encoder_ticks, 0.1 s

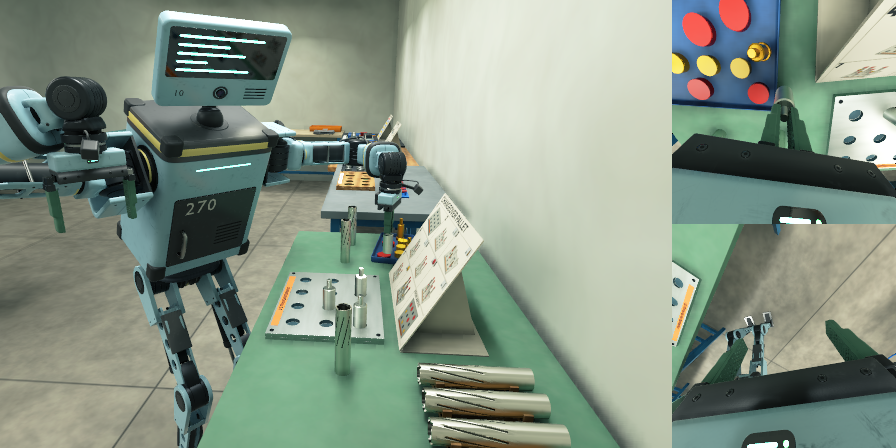R joints 144 80 -86 121 -67 114 -133, 346 -392 317, 1 1 -100, -1 -100 -1, 110. L joints 102 80 -78 115 88 -92 56, 411 423 129, -1 1 -100, 35 -94 -1, 11. Torso joints 428. Base. Camera 1167 -651 542, -64 71 -29, 73 68 2
3681,2953,1065,3422,1282,3343,535,110,3214,2955,1164,3359,3052,1000,2683,11,428,0,0,2048

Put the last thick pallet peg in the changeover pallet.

3681,2954,1066,3422,1282,3343,535,110,3208,2881,1173,3381,3044,988,2776,0,428,0,0,2048
